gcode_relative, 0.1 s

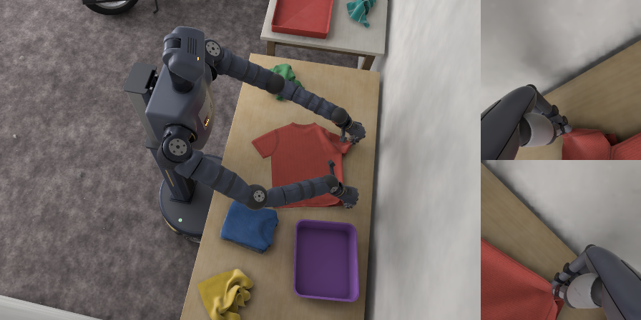R 735 -106 819, -1 0 -100, 98 18 -1, 0, tips 15 44 124, 22 52 126, 2 48 125, -12 47 121, -27 49 109. L 746 184 816, 0 0 -100, -99 -16 0, 0, tips 12 -48 123, 21 -44 124, 2 -48 126, -12 -46 122, -28 -49 109. Base. Camera 453 -776 2382, -12 44 -89, 98 21 -2

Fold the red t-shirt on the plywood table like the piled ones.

T1 G91 G1 X2.8 Y-0.2 Z-2.4 A0.0 B0.0 C0.2 S0.0
T2 G91 G1 X0.5 Y0.5 Z-0.6
